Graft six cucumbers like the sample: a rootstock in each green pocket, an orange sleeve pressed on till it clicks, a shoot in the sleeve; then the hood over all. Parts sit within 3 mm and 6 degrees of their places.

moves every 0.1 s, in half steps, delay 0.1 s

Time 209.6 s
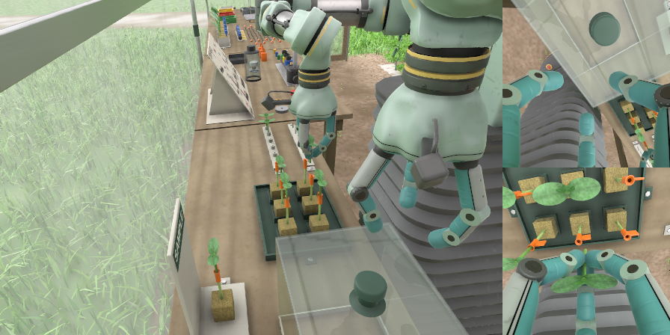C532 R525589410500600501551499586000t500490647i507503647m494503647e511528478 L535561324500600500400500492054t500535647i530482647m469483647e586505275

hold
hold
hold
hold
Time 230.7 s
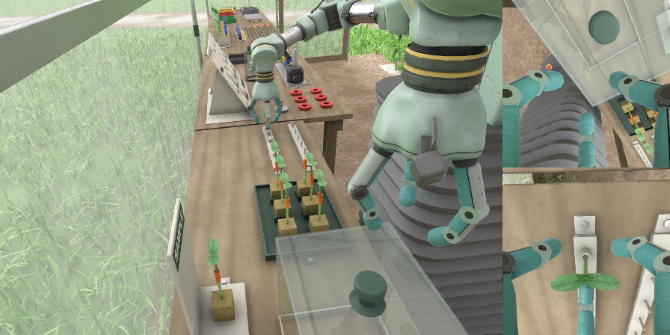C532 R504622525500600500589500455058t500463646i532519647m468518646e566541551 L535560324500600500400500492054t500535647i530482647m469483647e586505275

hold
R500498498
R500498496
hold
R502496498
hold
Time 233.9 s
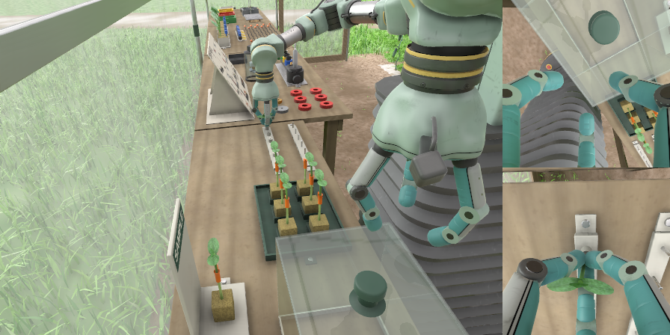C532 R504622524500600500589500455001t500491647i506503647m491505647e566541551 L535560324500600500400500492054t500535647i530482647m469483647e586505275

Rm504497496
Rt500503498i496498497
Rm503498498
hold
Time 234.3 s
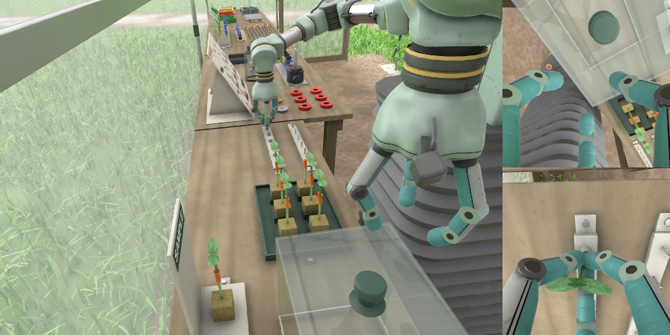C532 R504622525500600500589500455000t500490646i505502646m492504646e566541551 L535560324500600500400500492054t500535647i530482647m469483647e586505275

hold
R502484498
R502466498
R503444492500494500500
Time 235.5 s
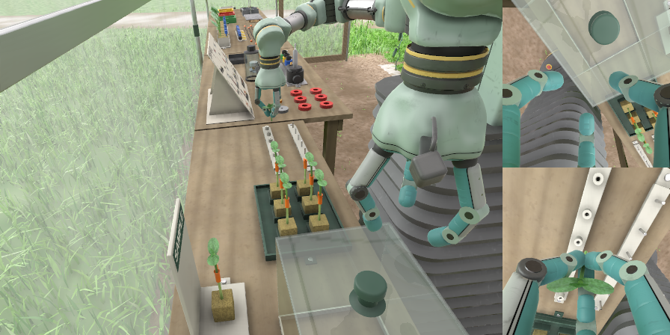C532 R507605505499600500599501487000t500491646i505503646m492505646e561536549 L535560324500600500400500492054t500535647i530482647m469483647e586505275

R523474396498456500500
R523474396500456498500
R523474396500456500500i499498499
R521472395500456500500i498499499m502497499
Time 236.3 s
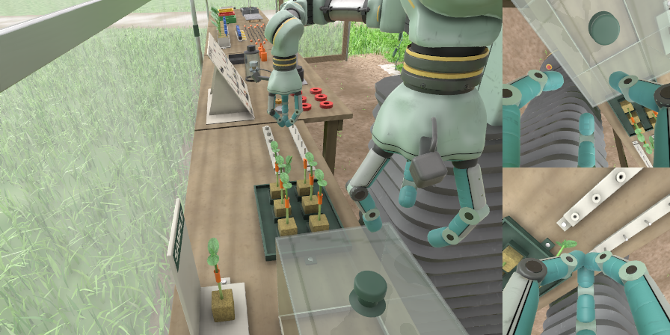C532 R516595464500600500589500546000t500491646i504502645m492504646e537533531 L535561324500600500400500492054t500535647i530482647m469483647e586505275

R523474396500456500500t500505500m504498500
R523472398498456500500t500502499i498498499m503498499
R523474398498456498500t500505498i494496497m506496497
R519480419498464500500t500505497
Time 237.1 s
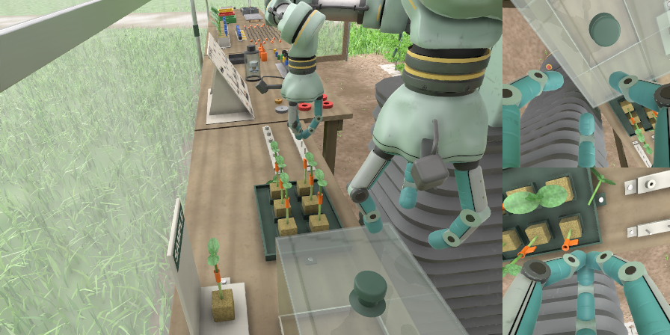C532 R522589433500600500561500580000t500492647i505503647m492504647e518527504 L535561324500600500400500492054t500535647i530482647m469483647e586506275

R495506510492500497500
R485516517483500493500
R474532528477502490500
R465544537475502490500i495497497m505497497
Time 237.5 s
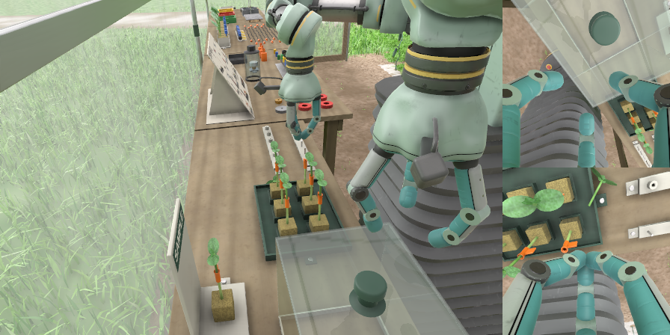C532 R521590435502600496561502579000t500492647i505503647m492504647e520529507 L535561324500600500400500492054t500535647i530482647m469483647e586506275

R458556545475502492500
R456566546475502492500
R460570541477502490500t500504498
R469568532477502490500
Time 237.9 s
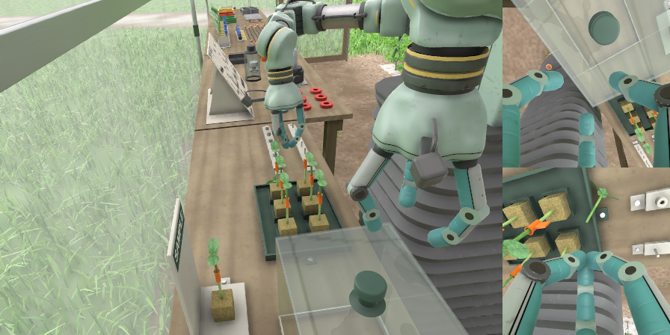C532 R513600441508598480562511578000t500492647i505504647m492504647e528540520 L535561324500600500400500492054t500535647i530482647m469483647e586506275

R482554521477502490500
R491542511477502492500
R498522506484502495500
hold
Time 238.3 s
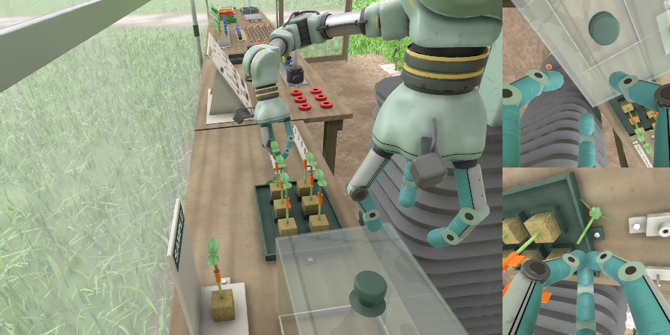C532 R509611445515593466564518575000t500492647i505503647m492504647e535549527 L535561324500600500400500492054t500535647i530482647m469483647e586506275

Ri496497497
Rm504497497
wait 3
R504498502t500504497
hold
R504500502
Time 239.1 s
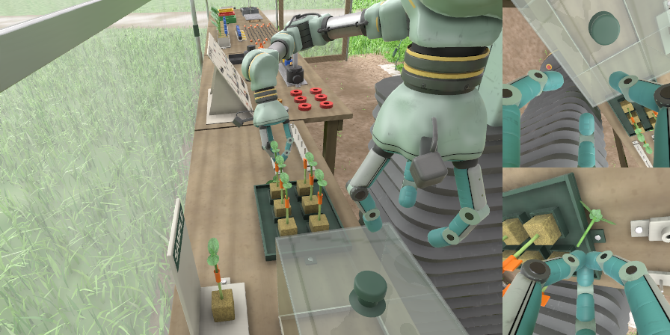C532 R509612445515592463565519574000t500492647i505503647m492503647e536550527 L535561324500600500400500492054t500535647i530482647m469483647e586506275

Rt500504498i496498498
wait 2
Rt500503498i497498498m504498498
Rt500492503i506504503m494504502
Rt500471508i529517508m478513507
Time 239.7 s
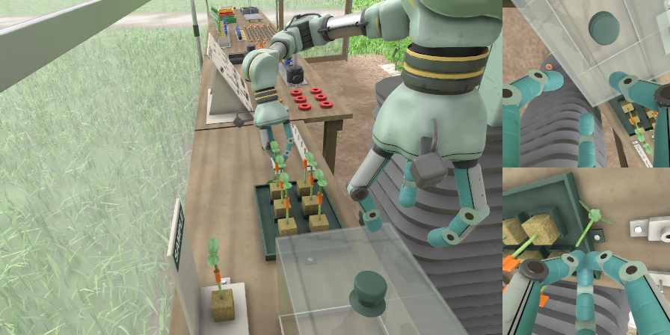C532 R509612446515592463565519574000t500491647i505503646m492503647e536550528 L535561324500600500400500492054t500535647i530482647m469483647e586506275

Rt500441505i551530506m455526506
Rt500438498i553530500m446531500
Rt500454493i545526492m459524496
Ri525514493m473516493
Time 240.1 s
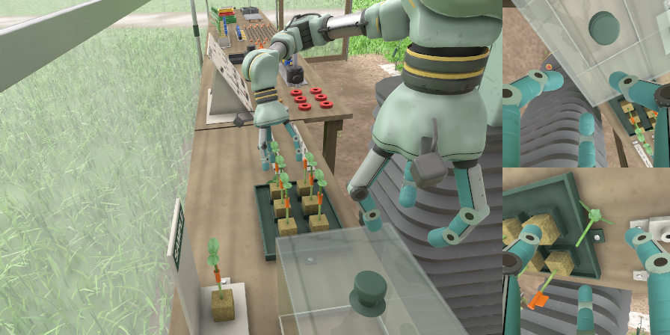C532 R509612446515592463565519574110t500432652i553531653m447529653e536550528 L535561324500600500400500492054t500535647i530482647m469483647e586506275

Rt500490497i513507495m487509495
hold
Rt500503499i499499499m500501498
Rt500513499i490494499m510495499
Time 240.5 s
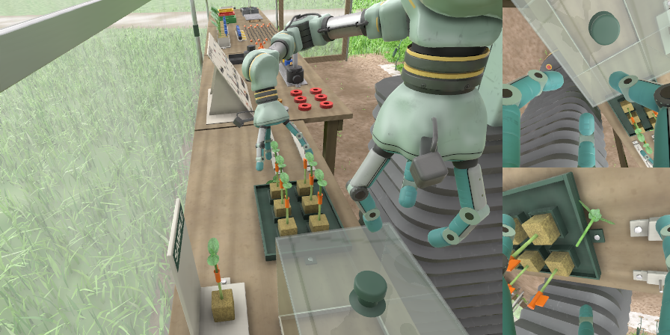C532 R509612446515592463565519574142t500417647i571541647m429541647e536550528 L535561324500600500400500492054t500535647i530482647m469483647e586506275

hold
Rt500511499i491495499m509495499
Rt500508500i491495500m509495500
Ri490494500m509494500
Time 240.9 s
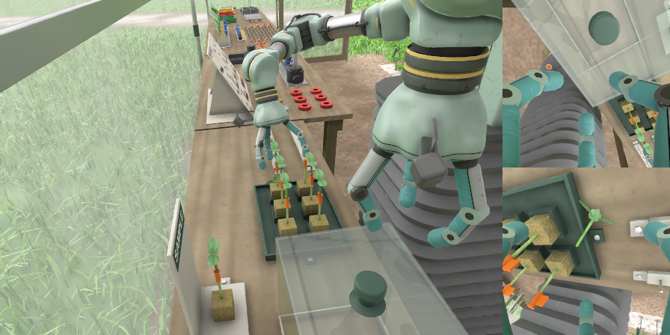C532 R509612446515592463565519574122t500431646i559535647m440535647e536550528 L535561324500600500400500492054t500535647i530482647m469483647e586506275

Rt500505500i490494500m510494500
Rt500505500i490494500m509494500
Rt500507500i490494500m510495500
Rt500508500i490494500m510494500
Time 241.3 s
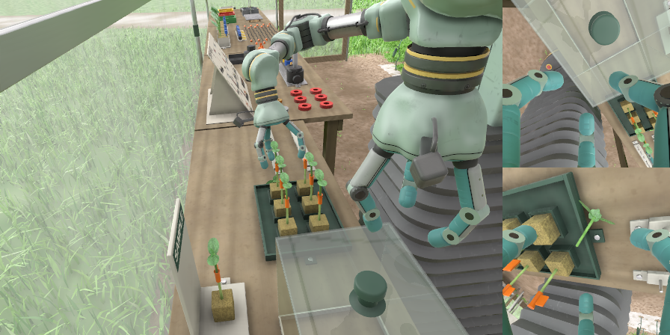C532 R509612446515592463565519574099t500438647i548528647m451528647e536550528 L535561324500600500400500492054t500535647i530482647m469483647e586506275

Rt500508500i490494497m510494498
Rt500508500i490494493m510494494
Rt500508500i490494489m510494490
Rt500508500i489494489m511494488
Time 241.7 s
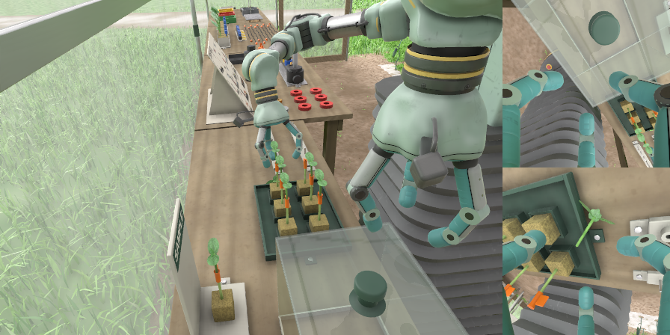C532 R509612446515592463565519574073t500448647i535520642m464521643e536550528 L535561324500600500400500492054t500535647i530482647m469483647e586506275

Rt500512494i490494492m510494491
Rt500512491i490494496m510495495
Rt500512488i492495498m509495498
Rt500512490i489494499m511494499
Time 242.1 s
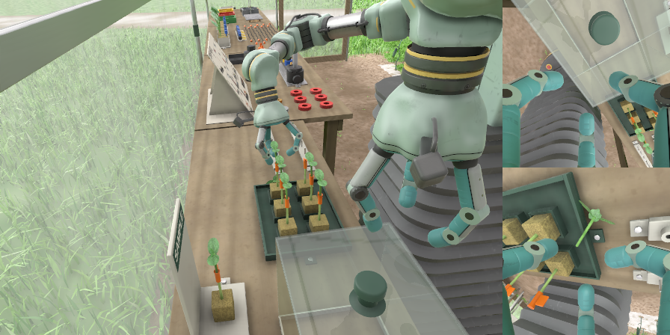C532 R509612446515592463565519574046t500462640i523513633m476514633e536550528 L535561324500600500400500492054t500535647i530482647m469483647e586506275

Rt500509494i494496500m510494500
Rt500507498i496498500m504497500
Rt500505500i496498500m504498500
Rt500505500
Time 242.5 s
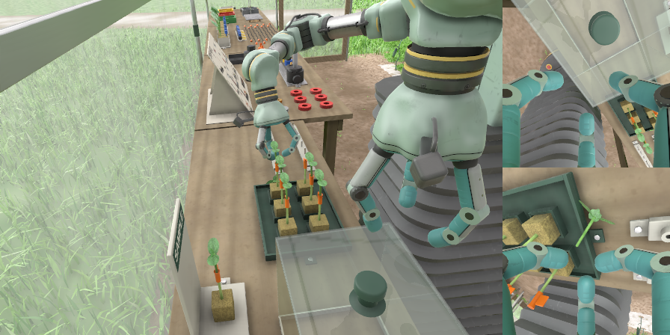C532 R509612446515592463565519574026t500473633i516509633m485508633e536550528 L535561324500600500400500492054t500535647i530482647m469483647e586506275

Rt500506500
Rt500507500i499499500
Rt500506500
Rt500505500
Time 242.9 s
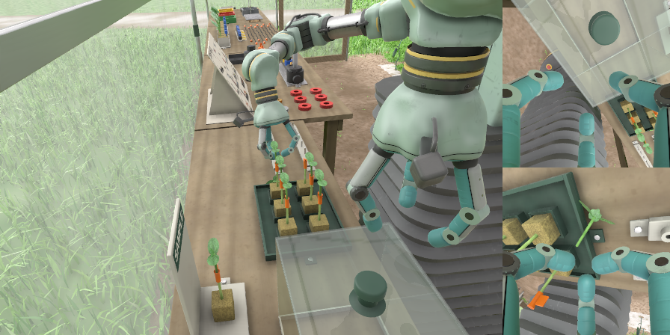C532 R509612446515592463565519574017t500480633i513508633m487508633e536550528 L535561324500600500400500492054t500535647i530482647m469483647e586506275

Rt500501499i498499499m502499499
Rt500502498i495497497m504497497
Rt500502500i500501500m499500500
Ri501501501
Rt500501501
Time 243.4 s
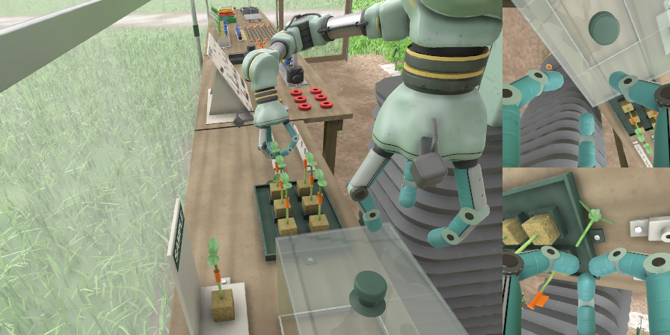C532 R509612446515592463565519574011t500484632i510506631m489506631e536550528 L535561324500600500400500492054t500535647i530482647m469483647e586506275

Rm499501501
R502498500i501500500
R504508494
R507520489
R510538481
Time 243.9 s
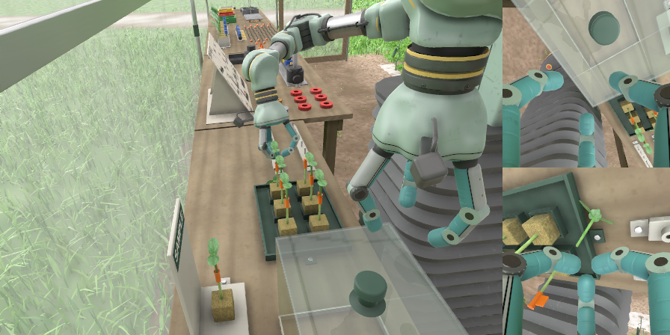C532 R509613445515592463565519574014t500485633i513507633m487508633e536551527 L535561324500600500400500492054t500535647i530482647m469483647e586506275

R510548477
R510548479
R507538483500500502500
R505522490
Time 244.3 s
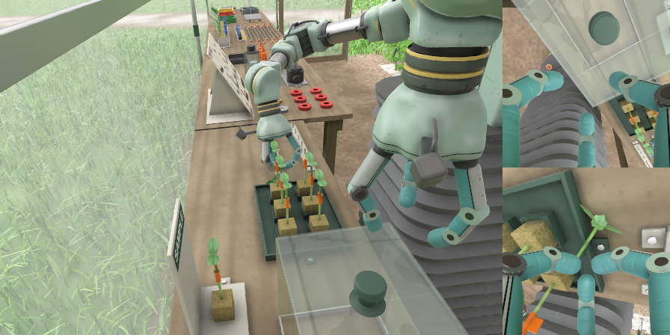C532 R510621441515592463564519574014t500485633i513507632m487508633e535556524 L535561324500600500400500492054t500535647i530482647m469483647e586506275

hold
hold
hold
R504506498
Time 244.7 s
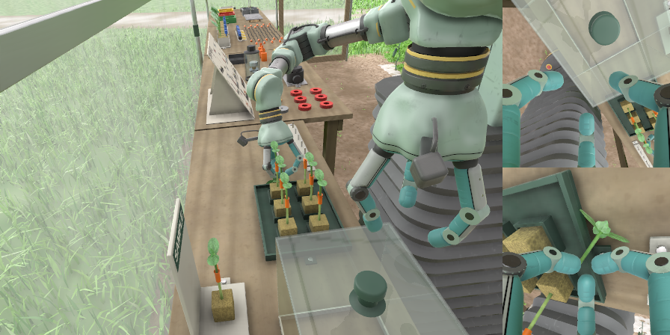C532 R511624440515592463564520574014t500485633i513507632m487508633e534558523 L535561324500600500400500492054t500535647i530482647m469483647e586506275

R506514495
R507520493
R505518492
R504512496
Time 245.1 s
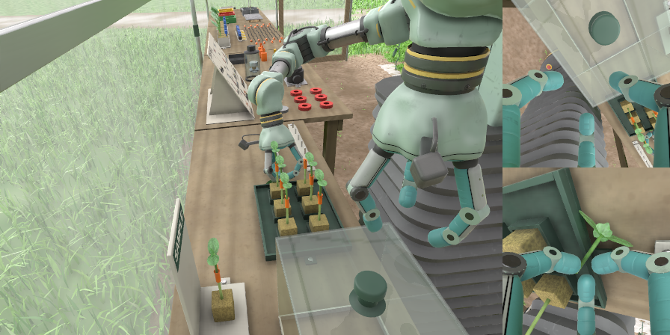C532 R511627439515592463564520574014t500485633i513507632m487508633e534559522 L535561324500600500400500492054t500535647i530482647m469483647e586506275

hold
R502500500
hold
hold
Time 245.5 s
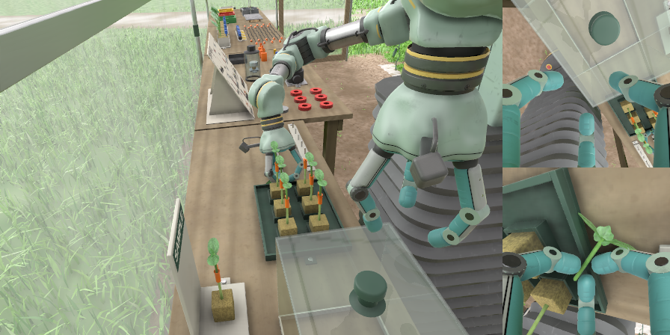C532 R512628438515592463564520574014t500485633i513507632m487508633e534560522 L535561324500600500400500492054t500535647i530482647m469483647e586506275

hold
Rt500504500i496498500m504498500
Rt500505500m504497500
Rt500505500i496498500m504497500
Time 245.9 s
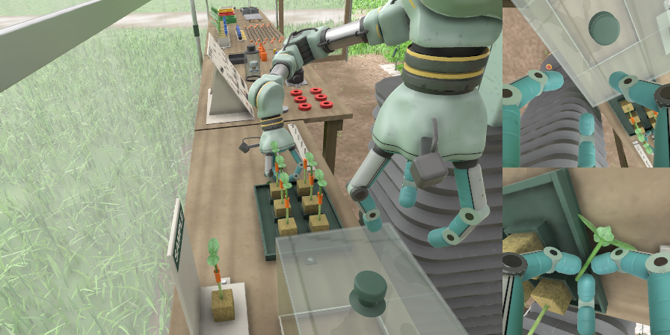C532 R511628438515592463564520574013t500486633i512507632m487508633e534560522 L535561324500600500400500492054t500535647i530482647m469483647e586506275

Rt500500499i496497500m505497500
Rt500499500i496497500m505497500
Ri500499500
Rt500501500i499499499m501500499
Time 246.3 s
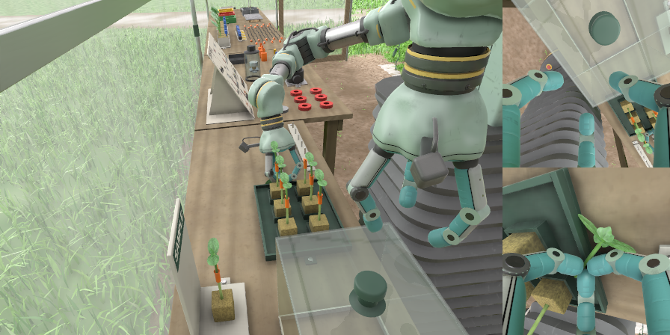C532 R511628438515592463564520574004t500488633i508505633m493504633e534560522 L535561324500600500400500492054t500535647i530482647m469483647e586506275

Rt500504498i496498497m502499497
Rt500503498i496498497
hold
Rt500502499i497498498
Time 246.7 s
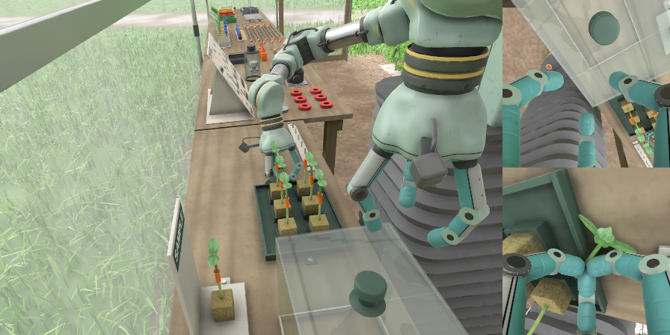C532 R511628438515592463564520574003t500489632i508505633m494504632e534560522 L535561324500600500400500492054t500535647i530482647m469483647e586506275

hold
hold
hold
Rm503498498
Ri496497497m503497498
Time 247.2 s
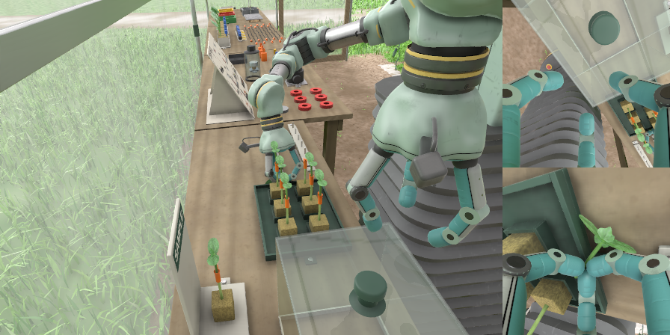C532 R511628438515592463564520574003t500489632i508505633m494504632e534560522 L535561324500600500400500492054t500535647i530482647m469483647e586506275

hold
hold
R502494502
R502490502
